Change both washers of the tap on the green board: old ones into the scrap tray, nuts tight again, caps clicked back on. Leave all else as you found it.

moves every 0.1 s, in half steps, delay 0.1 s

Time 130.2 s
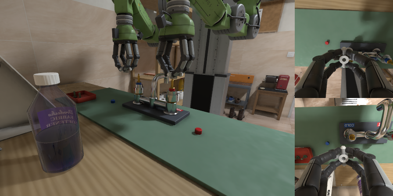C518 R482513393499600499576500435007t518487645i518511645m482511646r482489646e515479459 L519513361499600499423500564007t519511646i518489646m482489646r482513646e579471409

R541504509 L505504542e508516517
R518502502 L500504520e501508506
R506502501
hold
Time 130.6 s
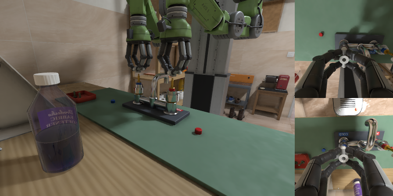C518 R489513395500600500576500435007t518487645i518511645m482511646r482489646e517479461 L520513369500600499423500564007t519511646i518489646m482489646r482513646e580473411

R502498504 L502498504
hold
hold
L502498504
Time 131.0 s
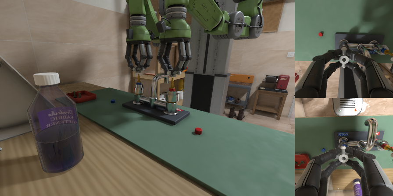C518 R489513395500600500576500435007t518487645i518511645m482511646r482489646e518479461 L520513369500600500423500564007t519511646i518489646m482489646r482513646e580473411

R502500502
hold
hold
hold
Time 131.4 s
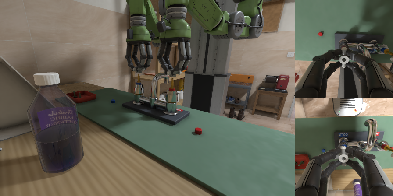C518 R490513395500600500576500435007t518487645i518511645m482511646r482489646e518479461 L520513369500600500423500564007t519511646i518489646m482489646r482513646e580473412

L502500504
R502500504 L502504504
R500504504t501515493i499479490m499477488r499524487 L502508502500502500500
R500508502e500500498 L502508500
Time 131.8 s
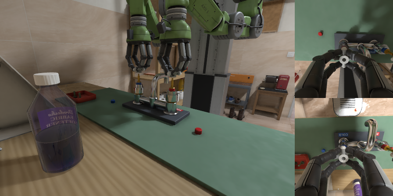C518 R490514395500600500576500435007t518487645i518511645m482511646r482489646e518479461 L520514370500600500424500565007t519511646i518489646m482489646r482513646e581474412

R500508500e500498498 L502508500
R502506502e500500500 L502508502
R502506504e500500500 L502508502
R502504502e500498500 L500504502
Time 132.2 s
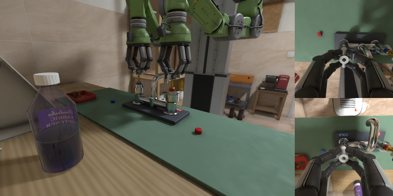C518 R490516395500600500576500435007t519487645i518511646m482511646r482489646e518479462 L520517369500600500424500565007t519511646i518489646m482489646r482513646e581475412

R502504502e500498500 L500504502
R502504502e500498500 L502506502
R500506502e500500498 L502508502
R500506502 L502508502
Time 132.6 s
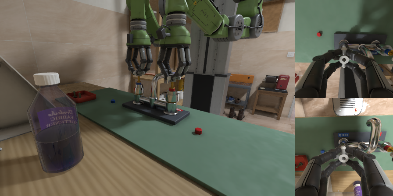C518 R490517395500600500576500435007t519487645i518511646m482511646r482489646e518479462 L520518369500600500424500565007t519511646i518489646m482489646r482513646e581476412

R500508504 L502508502
R502508502e500500500 L502508502
R502510502e500496500 L502510502
R502508502e500498500 L500510502
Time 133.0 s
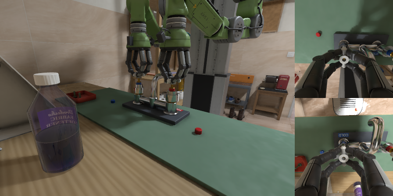C518 R489520395500600500576500435007t519487645i518511646m482511646r482489646e518479463 L520520369500600500424500565007t519511646i518489646m482489646r482513646e581478412

R502508502e500500500 L500508502
R500508502 L502508502
R502508502 L502508502
R500508502 L502506502
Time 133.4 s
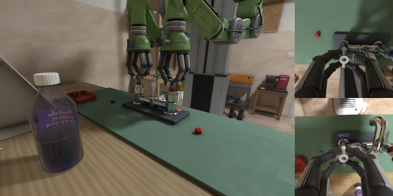C518 R490522395500600500576500435007t519487645i518511646m482511646r482489646e519480464 L520523369500600500424500565007t519511646i518489646m482489646r482513646e581479412

R500508502
R502506502
hold
hold
Rt500512495i499483492m499481491r499520490 Lt500486493i500520490m500519490r500481491
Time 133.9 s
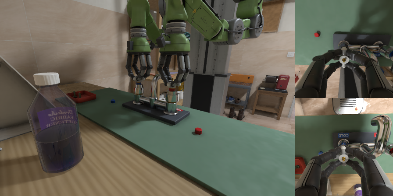C518 R489523395500600500576500435007t519487645i518511646m482511646r482489646e519481464 L520523369500600500424500565007t519511646i518489646m482489646r482513646e581479412

R502500502500502500500t500505498i500493497m500492497r500508497 L502500502500502500500t500495498i500508497m500508497r500492497
Rt500499500i500501500m500501500r500499500 Lt500501500i500499500m500499500r500501500
Rt500499500i500501500m500501500r500499500 Lt500501500i500499500m500499500r500501500
Rt500498500i500502500m500502500r500499500 Lt500502500i500499500m500498500r500501500
R500498502r500499500 L500498502t500502500i500498500m500498500r500502500
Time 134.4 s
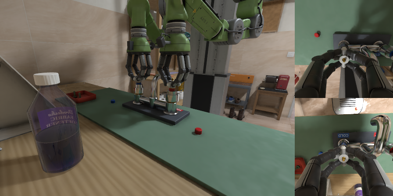C518 R490523395500600500576500435012t519485646i518513646m482514646r482486646e519481464 L520523369500600500424500566011t519514647i518486647m482487647r482515647e581479412

R500484502 L500484502t500503500i500497500m500497500r500503500
R500466502t500498500i500502500m500502500r500498500 L502468502m500498500
R497454504t500494500i500508500m500507500r500492500 L504454500t500507500i500493500m500492500r500507500
R489450505m500508500 L509452493i500493500
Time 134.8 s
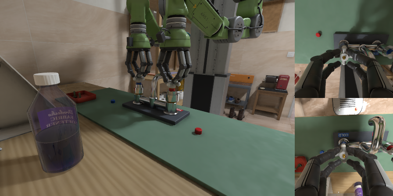C518 R489517395500600500576500435017t519482646i518516646m482516646r482484647e518477463 L520517369500600500424500566019t519518647i518483647m482483647r482518647e581476412

R461468511t500496501i500506501 L523468471r500504500
R431492516t500498501i500503501r500497500 L538490449
R412504519 L548504432
R404510520i500501500 L553514423
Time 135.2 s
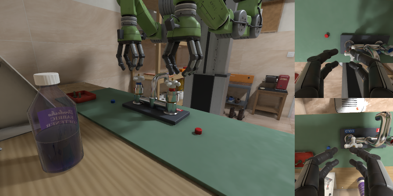C518 R475513398500600500576500435028t519478647i518522647m482522646r482478647e513474462 L527514359500600500424500566029t519522647i518478647m482478647r482522647e583472408

R406526522500498502500 L554532427
R416546520 L547552440
R441568515e474528499 L533572460498498500500e505522489
R465588512 L519588477
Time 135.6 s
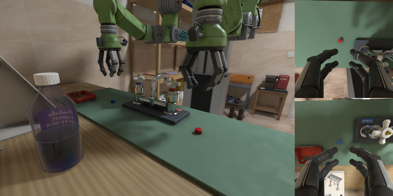C518 R457524401501600501576500435028t519478647i518522647m482522646r482478647e505477460 L537525345500600501424500565029t519522647i518477647m482478647r482522647e585476404

R485598508e498526504 L511594493e504562500
R496596502 L504588500
R504572502 L500566502
R504546500 L500542502
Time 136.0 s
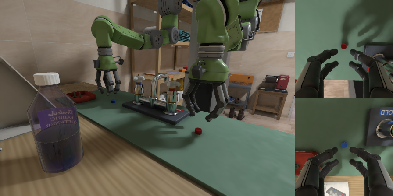C518 R455542402500600501576500435028t519478647i518522647m482522646r482478647e504482461 L538542344500600501424500565029t519522647i518477647m482478647r482522647e586485404

R504522502 L500520504
R504506502
hold
L502500502
